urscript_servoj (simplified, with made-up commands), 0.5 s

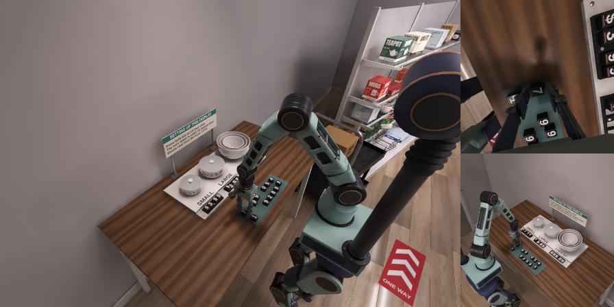R joints -28 35 -15 127 24 21 -96, 394 98 40, 0 0 -100, 100 -3 0, 41. Torso joints 406. Base. Camera 50 694 944, 46 -63 -62, -81 -59 1
servoj([-0.4891, 0.6141, -0.2569, 2.2119, 0.4274, 0.3646, -1.6701])
rq_move(179)
set_torso([0.406])
set_base([0.000, 0.000, 0.0000])

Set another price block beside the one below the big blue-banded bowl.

servoj([-0.4809, 0.6171, -0.2477, 2.2127, 0.4228, 0.3568, -1.6662])
rq_move(208)
